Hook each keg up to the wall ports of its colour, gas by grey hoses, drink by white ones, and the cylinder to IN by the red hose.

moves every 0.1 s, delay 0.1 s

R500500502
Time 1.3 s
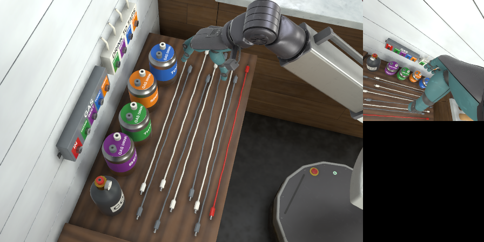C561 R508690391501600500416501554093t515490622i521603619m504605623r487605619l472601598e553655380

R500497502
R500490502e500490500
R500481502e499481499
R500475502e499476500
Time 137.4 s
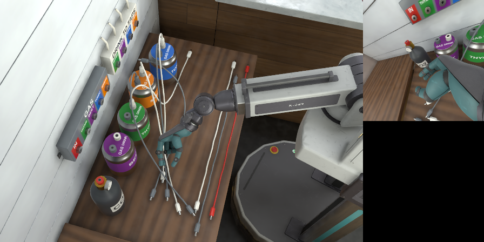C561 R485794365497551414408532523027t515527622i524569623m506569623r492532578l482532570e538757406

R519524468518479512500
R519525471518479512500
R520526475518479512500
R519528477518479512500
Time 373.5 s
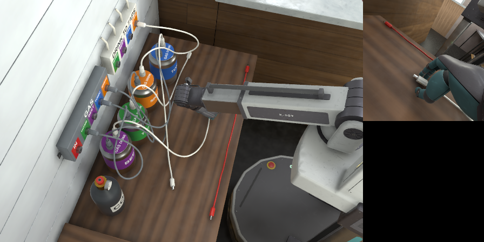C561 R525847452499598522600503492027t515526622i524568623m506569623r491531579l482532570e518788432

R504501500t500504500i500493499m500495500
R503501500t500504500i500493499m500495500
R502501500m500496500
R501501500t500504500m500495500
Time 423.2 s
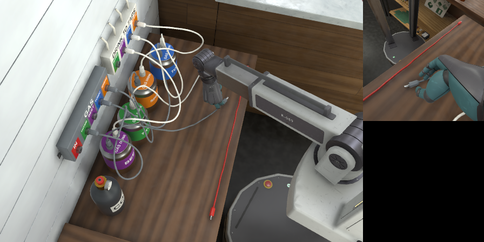C561 R537837462527591531515528405028t514526622i524569623m507569623r492531578l481532570e532777455

R500499501484475500500
R500499502483476500500
R499499502484478500500
R499499501490486500500
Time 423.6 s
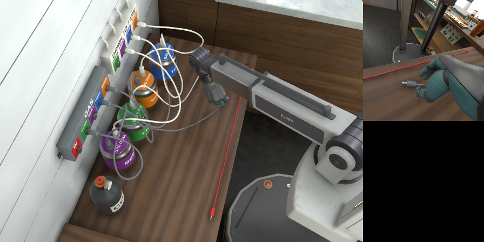C561 R537836462517597516548506412028t514526622i524569623m507569623r492531578l481532570e527779459

hold
R500500500499499500500
hold
hold
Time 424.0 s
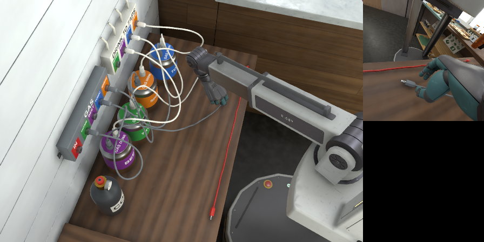C561 R536836461516598513552503415028t514526622i524569623m507569623r492531578l481532570e527779459

R502504503501499500500t501498500i500502500m499502500
R505509504501497500500
R509514506500496500500m500501500
R510517507500495500500
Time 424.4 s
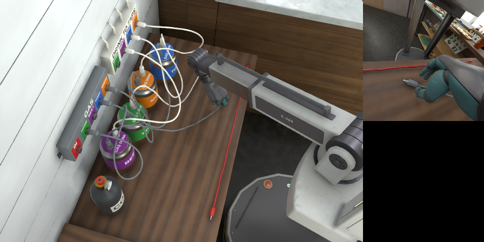C561 R539839463516598514555503417031t515525622i524571623m506571623r492531578l481532570e528782460

R508518506
R505516503
R502512502
R501508501
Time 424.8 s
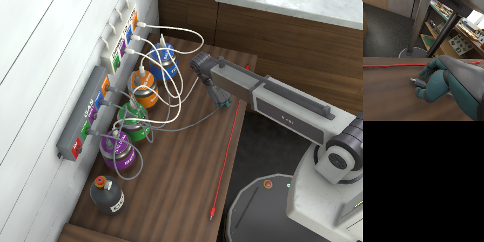C561 R541846464515598515558504418031t515524622i524571623m507570623r492531578l481532570e530788460

R501503500
R502501498
R503501496
R504500494
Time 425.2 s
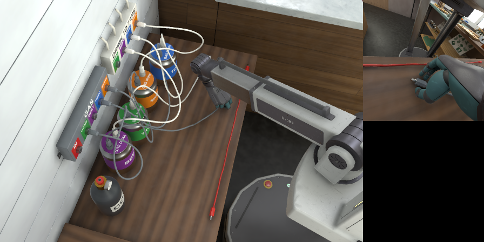C561 R542847463515598515558504418031t515524622i524571623m507569623r492531578l481532570e531788460

R504500493m500502500
R504500494m500502500
R503500496
hold
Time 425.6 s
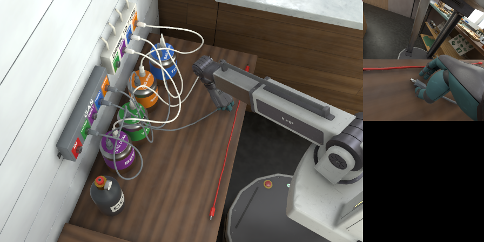C561 R544847461515598515558504418032t515524622i524571623m507571623r492531578l481532570e532788457

R500501500
R500501500
hold
hold
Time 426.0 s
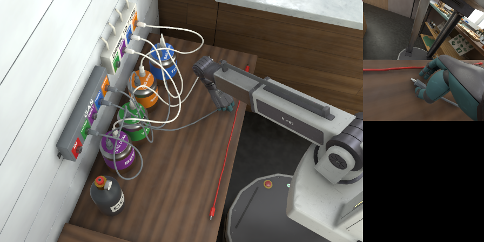C561 R544847460515598515558504418032t515524622i524571623m507570622r492531578l481532570e533788457

hold
hold
hold
R499501500m499500501
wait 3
R498502502500503500500t500501500m500498500
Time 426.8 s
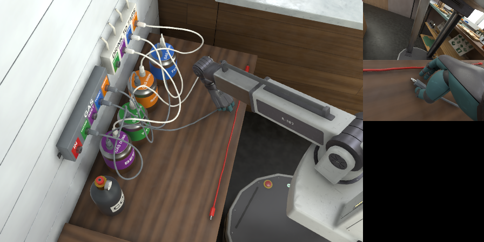C561 R544847460515598515558503418031t515524622i524571623m506570623r492531578l481532570e532788457

R497502503500507500500t500504500i500497500m500495500
R497503503500506500500
R497503503t500504500i500496500m500495500
Rt499504500i500496500m500495500
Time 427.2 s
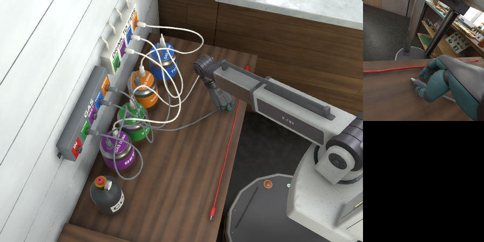C561 R543847461517598513552503415026t516527622i524568623m506567623r492531578l481532570e532789459

R498504503i500496500m500495500
R498504502t500504500i500496500m500494500
Rt500504500i500496500m500494500
Rt500504500i500496499
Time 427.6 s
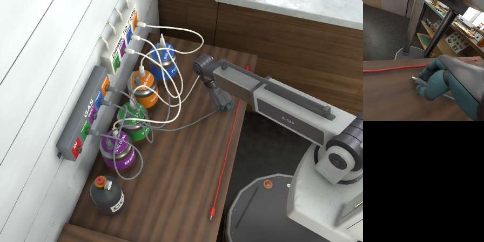C561 R543847461517598513552502415019t515531622i524564623m507565623r492531578l481532570e532789460

Rt500501500i500496499m499494499
Rt500499500i500501500m499493499
Rt501506498i499500500m499497499r500500499
Rt502516494i498496499m499494497r500499496l501500497
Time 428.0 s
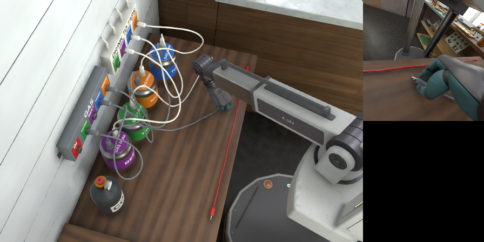C561 R543847461517598513552502415015t515531622i524561622m507561623r492531578l481532570e532789460

Rt502523491i498491498m499491496l502499496
Rt502522491i499490497m499489495r500499496
Rt502520492i499489497r500499496l502500496
Rr500499496l502500496
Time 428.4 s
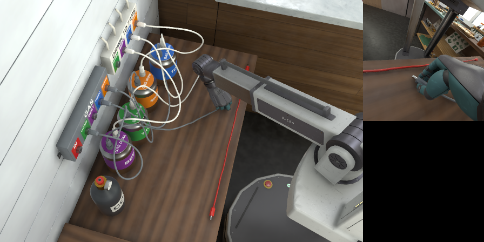C561 R543847461516598513552503415012t515535621i524561623m507561622r492530574l483531566e532789460

R499502502r500499496l501500496
Rr500499496l501499496
hold
R499502501r500499496l500500497
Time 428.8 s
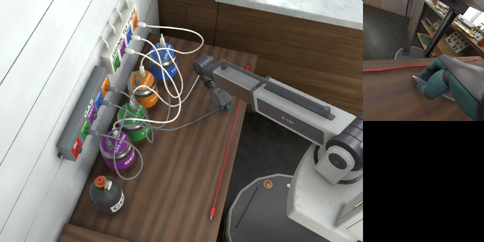C561 R543847461516598513552503415012t515535621i524561622m506561622r492529570l484530560e532789460

hold
R499500500502501500500m499489496r500499496l500500498
R497494497506505500500
R495486492510510500500t501518492i498491497m499490496r500500497l501500499
R493477486516516501500t500514495i499493498m500493497
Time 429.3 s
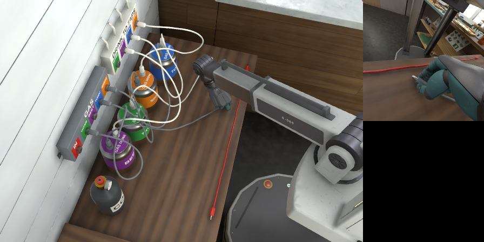C561 R542846461517597518548508413012t515535621i524561622m506561623r492528566l483530558e532785456

R490472479519520502500
R488471473520523503500r500501498
R486471470519524503500t502516493i499492498m499491496
R484473467518525504500t502518493i498491498m499489496
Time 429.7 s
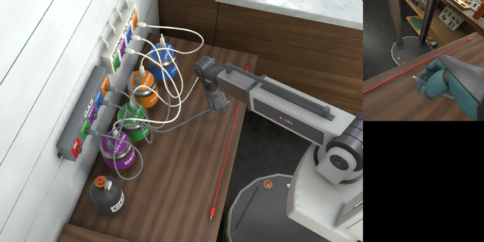C561 R539835453523591536524530408012t514534622i524561622m507561623r492528565l484531557e534775444

R482474464516525506500t503520491i498490497m499488495
R480474461514526507500r499500498
R479474460513527506500
R477474459511528506500
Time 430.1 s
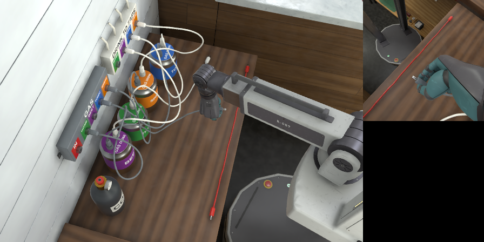C561 R530822436534581547483555418012t514535621i523561622m507561623r492528564l483531557e534759420

R476474459509529506500
R475473460507529506500
R475472461506530505500
R474471463506530505500
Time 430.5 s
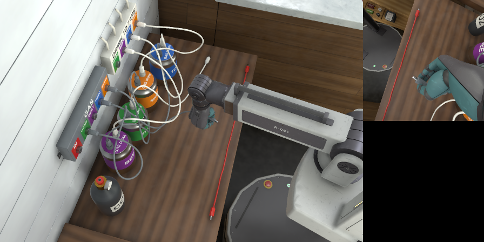C561 R520810418547578541448562441012t514535621i523561622m507561623r492528564l483531557e530749404

R474470466505530506500
R473469468505530507500
R474469471505530508500
R474468475504529509500
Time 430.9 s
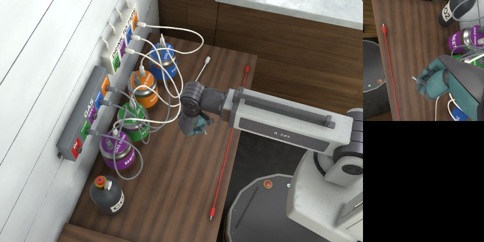C561 R509797403555579525424560475012t515535621i523561622m507561623r492528564l483531557e524738392

R473468479503529510500
R471469482503529510500
R470470486503529510500
R469470490502530510500
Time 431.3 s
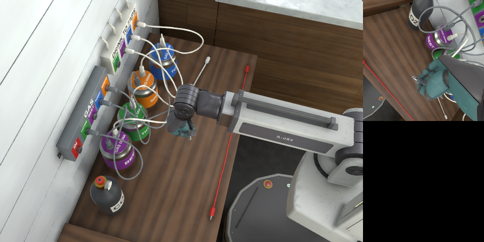C561 R497783393551586507414549514012t515535621i523561622m507561623r492528564l483531557e519727384

R468471494501530511500
R467473498501529511500
R466476501500529510500
R464478504500529509500
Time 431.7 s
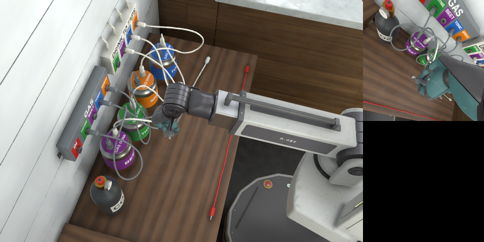C561 R483772390536593490422536551012t515535621i523561622m507561623r492528564l483531557e511718380

R463481506500529509500
R463484508500530509500
R463489510500530509500
R463494511501530508500
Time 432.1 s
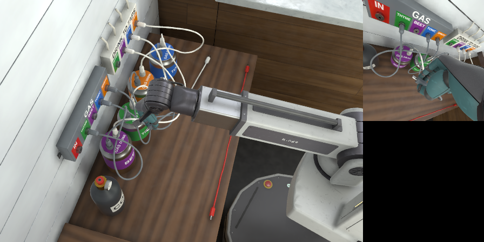C561 R467764392517596478448527581012t515535621i523561622m507561623r492528564l483531557e498713380

R464498512501530507500
R465503513501530507500
R468509512502530508500
R473515510503529507500
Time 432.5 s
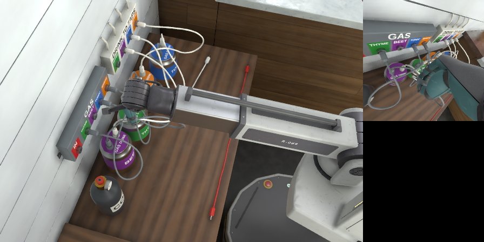C561 R451764397497597477485522596012t515535621i523561622m507561623r492528564l483531557e483714379

R479518508503527506500
R487516505503520505500
R494512503502513503500t502519492
R498505502t502517493m499489495
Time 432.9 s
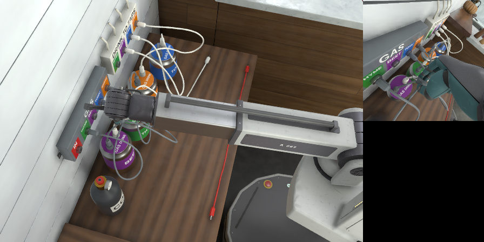C561 R442771400482597485517518597012t515535621i523561622m507561623r492528564l483531557e474721377

Rt501512496i499493499m499492497
hold
hold
Rt502514495
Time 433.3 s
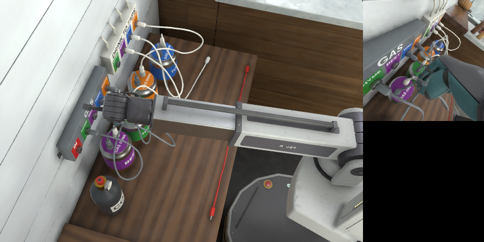C561 R442772400482597486520518596012t514533622i523560622m506561623r492528564l483531557e474721377

hold
hold
R500499502
hold
hold
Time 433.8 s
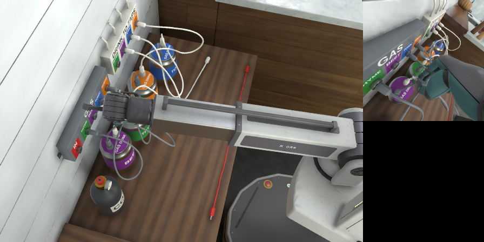C561 R442772400482597486520518596012t514533622i523560622m506560623r492528564l483531557e474721377

hold
R492504504
R483507507501501501500
R477507509
R477505509
